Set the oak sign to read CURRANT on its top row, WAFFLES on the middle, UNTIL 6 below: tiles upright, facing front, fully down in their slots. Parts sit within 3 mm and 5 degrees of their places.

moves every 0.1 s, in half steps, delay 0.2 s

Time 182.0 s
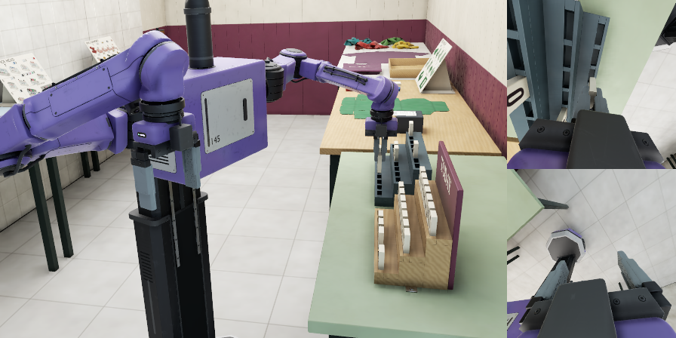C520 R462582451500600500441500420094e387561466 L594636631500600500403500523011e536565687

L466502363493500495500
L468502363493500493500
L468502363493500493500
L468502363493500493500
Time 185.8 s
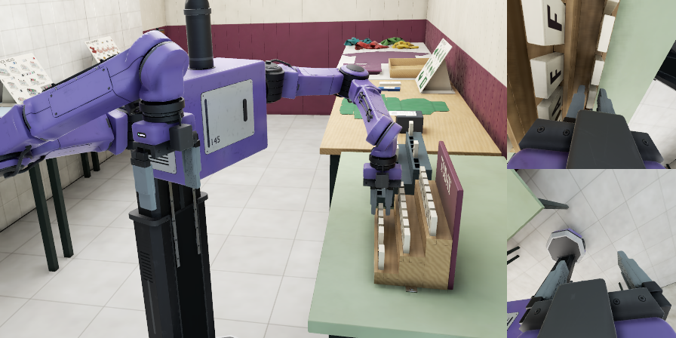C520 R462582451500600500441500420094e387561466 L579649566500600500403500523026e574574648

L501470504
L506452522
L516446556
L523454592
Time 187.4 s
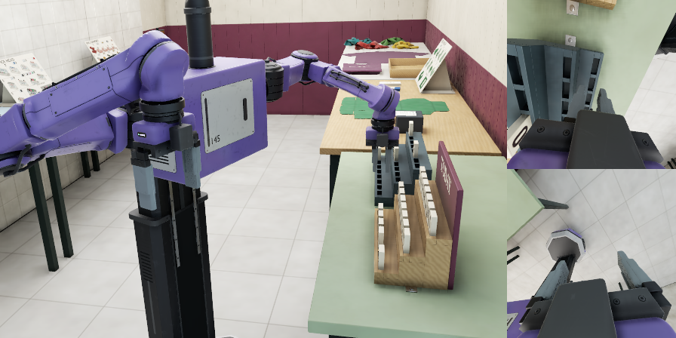C520 R462582451500600500441500420094e387561466 L594639627500600499403500524026e536566687

L531502634502500500500
L533502635
L533500635
L533500635
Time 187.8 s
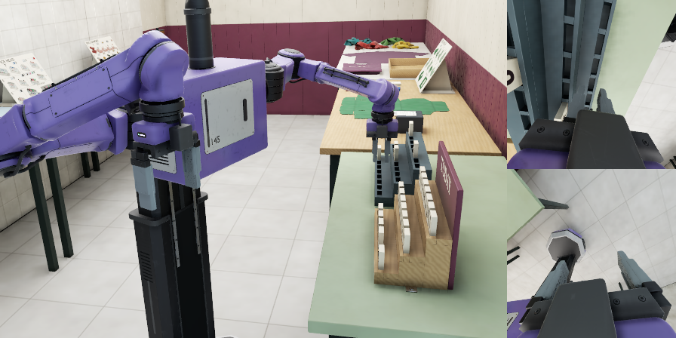C520 R462582451500600500440500420094e387561466 L599640649500600499403500524026e527565690

L531500634
L531502632
L530506628
L527514613
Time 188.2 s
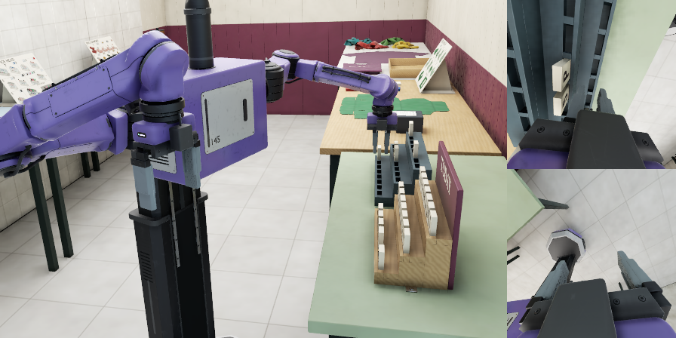C520 R462582451500600500441500420094e387561466 L605640672500600499403500524026e525566691

L522528586
L514538554
L509538526
L502530511
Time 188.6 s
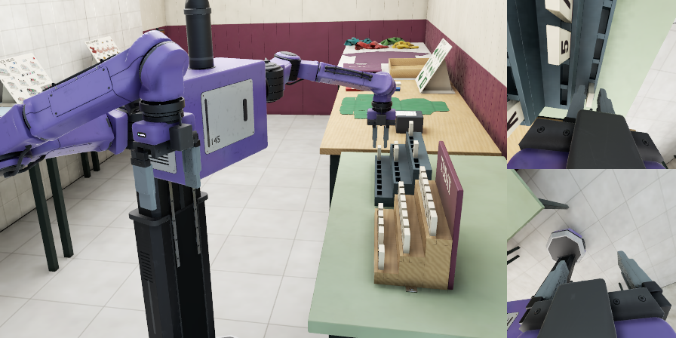C520 R462582451500600500441500420094e387561466 L609643690500600499403500524026e528568690

L502516502
hold
hold
hold
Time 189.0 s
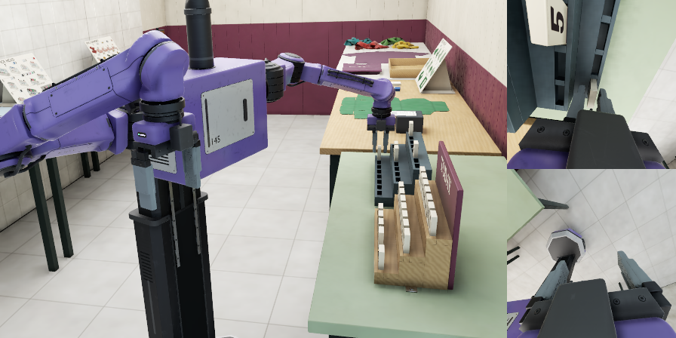C520 R462582451500600500440500420094e387561466 L609648693500600500403500524026e529569689

L500498498500500500474
hold
hold
hold
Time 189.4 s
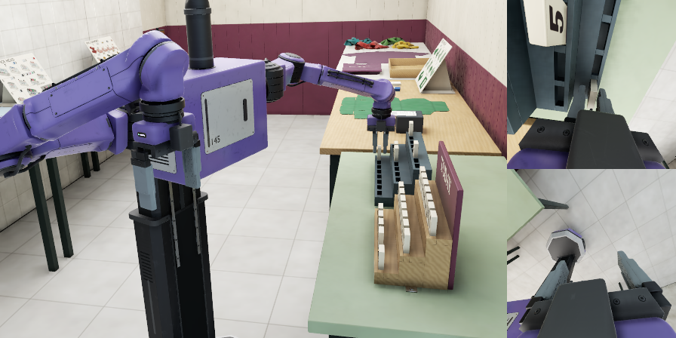C520 R462582451500600500441500420094e387561466 L609649693500600500403500524011e529569689

L500488500
L500468500
L496448487
L488440455
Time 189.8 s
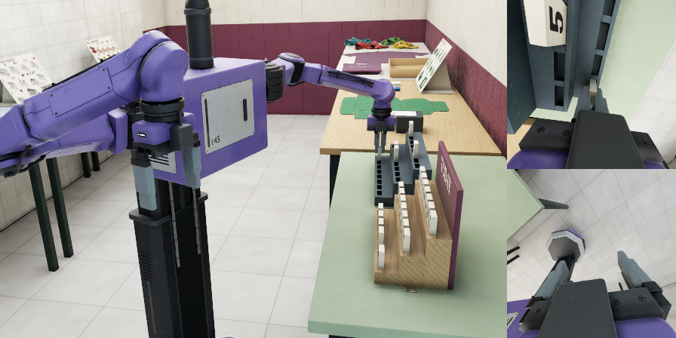C520 R462582451500600500441500420094e387561466 L609648693500600500403500524011e529569690

L479448419
L471466390
L468482373
L467494367
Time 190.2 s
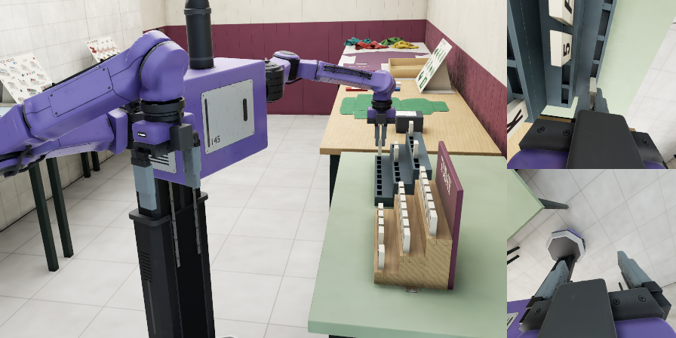C520 R462582451500600500440500420094e387561466 L607639682501600500403500524011e525566691

L467498365
L465500365
L465500365
L465500365
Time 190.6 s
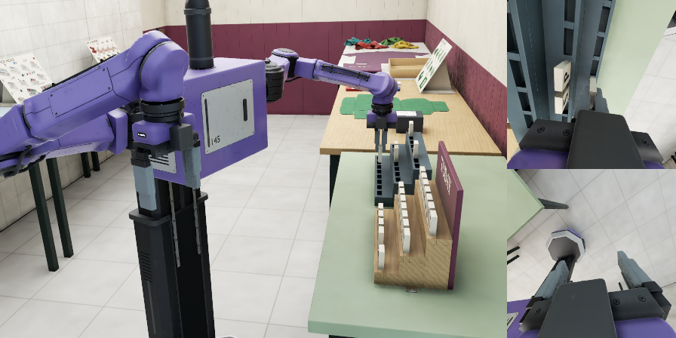C520 R462582451500600500440500420094e387561466 L601638660500600500403500524011e525565691

L465500365498500500500
L465500365496500497500
L465498365494500497500
L466498363493500495500
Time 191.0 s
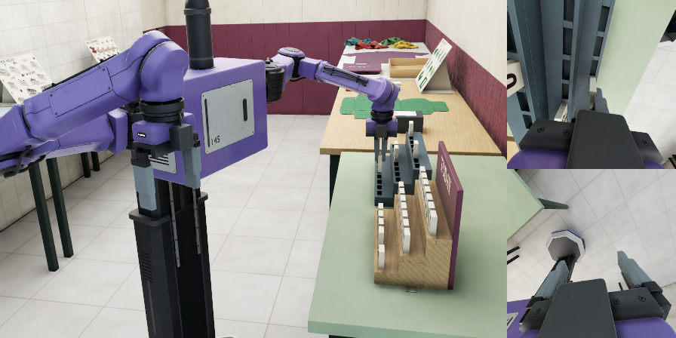C520 R462582451500600500441500420094e387561466 L596638637501600500403501523011e532564689

L467498365493500495500
L467498365493500495500
L467498365493500495500
L468500363493500493500
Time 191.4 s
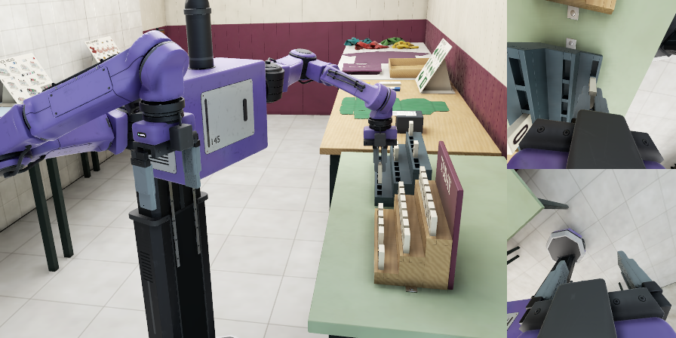C520 R462582451500600500441500420094e387561466 L591638617503600497403504523011e539565686

L467502367493500493500
L470504374493500493500
L473506387493500495500
L478512406493500495500
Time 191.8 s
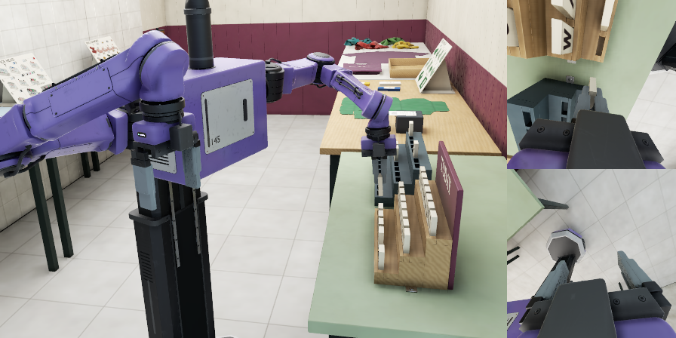C520 R462582451500600500440500420094e387561466 L585639592508600494403509523011e556568674

L483516431
L489520461
L495516483
L501510496498500500500
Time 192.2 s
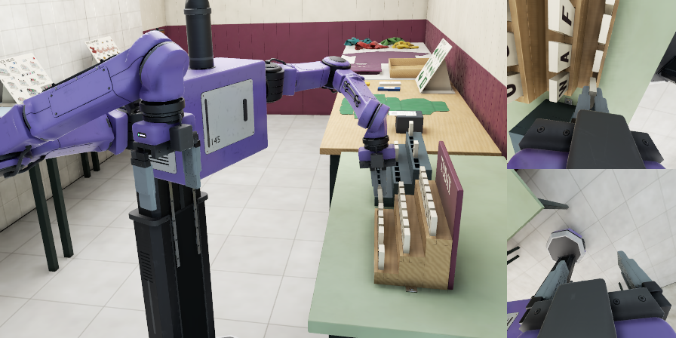C520 R462582450500600500441500420094e387561466 L581642578510599491403512523011e565570665

L500504500
hold
hold
hold
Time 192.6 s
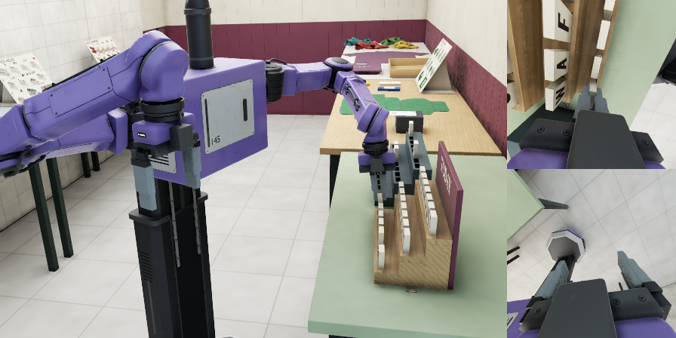C520 R462582451500600500440500420094e387561466 L581644578510599490403512523011e565571664

L500500500
L500504500
L500508502
L497508504
L495506507
L497504507502500502500
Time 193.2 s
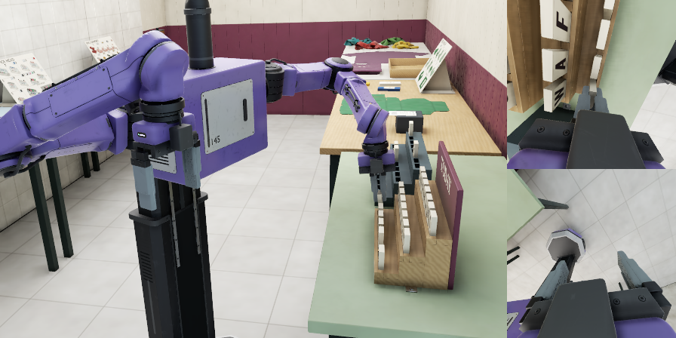C520 R462582451500600500440500420094e387561466 L581645578510599490403512523011e565571664

L499506504507500505500
L504508501511500508500
L504510499512500511500
L507510497510500510500
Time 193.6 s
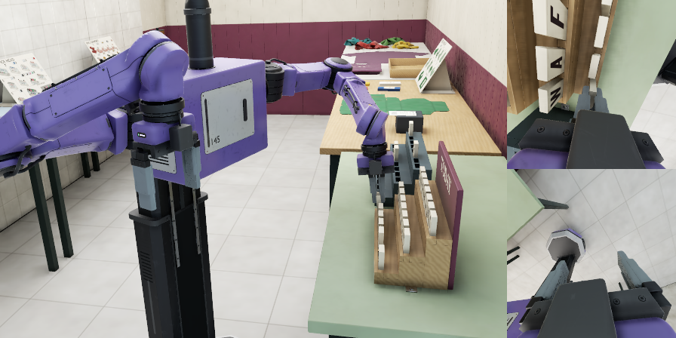C520 R461582451500600500440500420094e387561466 L581645578509599491403511523011e565571665

L507508497510500510500
L505508497509500508500
L504508499507500505500
L502508498
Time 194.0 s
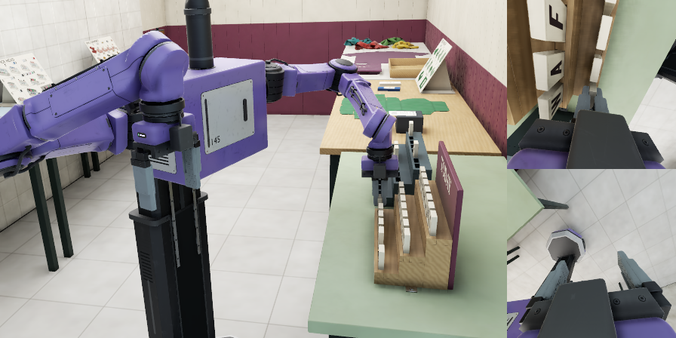C520 R462582451500600500440500420094e387561466 L582647578502600498403502523011e569572659

hold
L502500500
hold
hold
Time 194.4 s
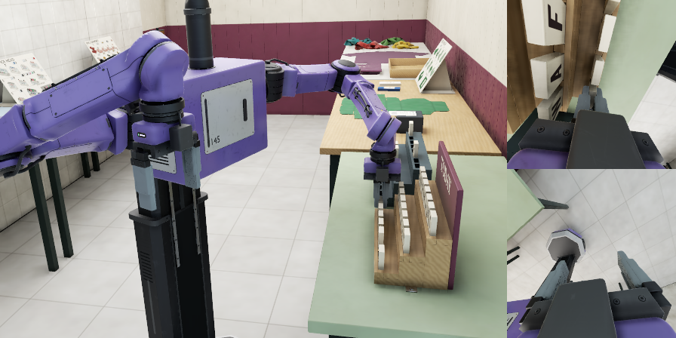C520 R462582451500600500441500420094e387561466 L582649578500600500403500523011e569572658

L502498500500500500515
hold
hold
hold
L500488500e498508502
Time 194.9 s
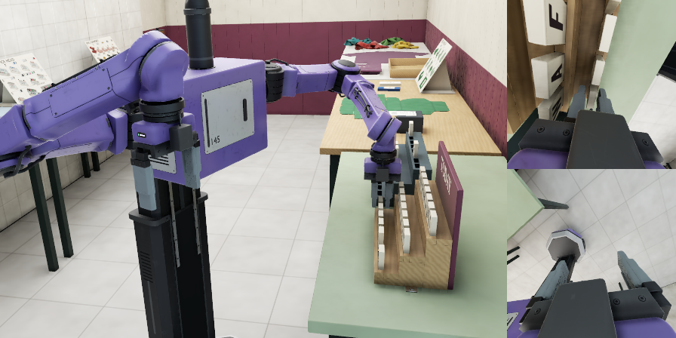C520 R462582451500600500441500420094e387561466 L582649578500600500403500523026e569572658

L500466500e497500506
L500438508
L504408521
L510396545500500500512
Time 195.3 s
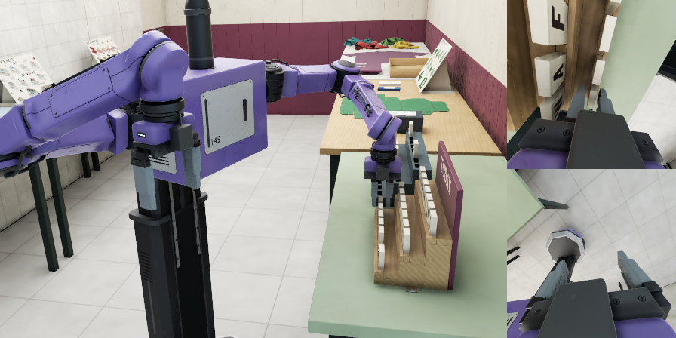C520 R462582451500600500441500420094e387561466 L582647578500600500403500523026e569572658

L517400571
L521416592502500500512
L524434605
L523452602502500500511
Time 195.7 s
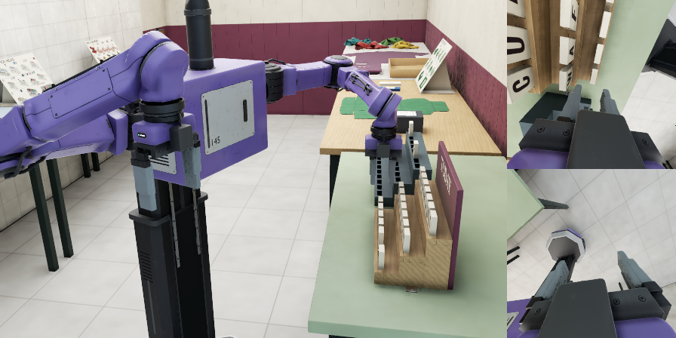C520 R462582450500600500441500420094e387561466 L584630586500600499403500523049e562568669

L520468585
L514480562
L508488534
hold
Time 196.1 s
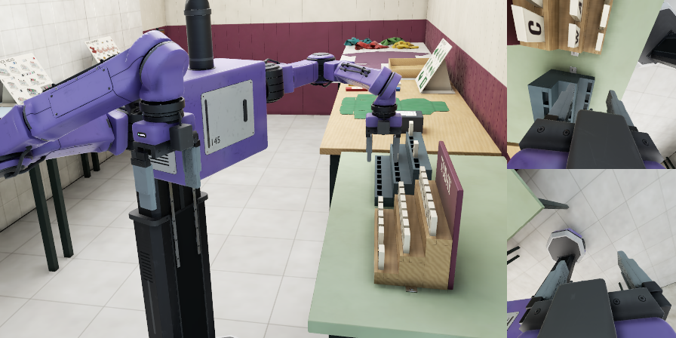C520 R462582451500600500441500420094e387561466 L587622600500600500403500523061e553567677

hold
hold
hold
hold
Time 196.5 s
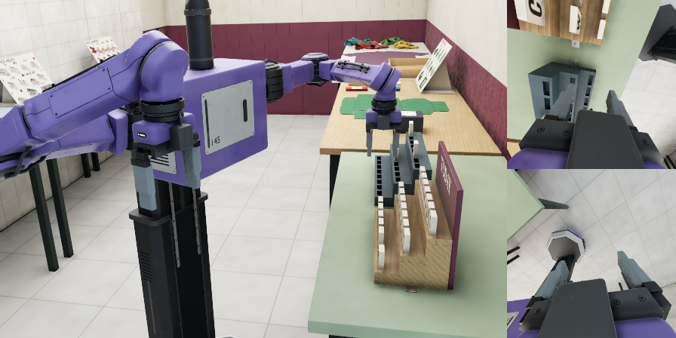C520 R462582451500600500440500420094e387561466 L588621604500600500403500523061e550568679

hold
hold
hold
hold
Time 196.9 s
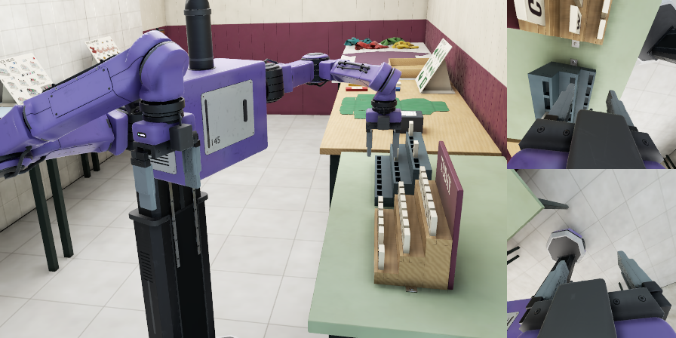C520 R462582451500600500441500420094e387561466 L588621604500600500403500523061e550568679

hold
hold
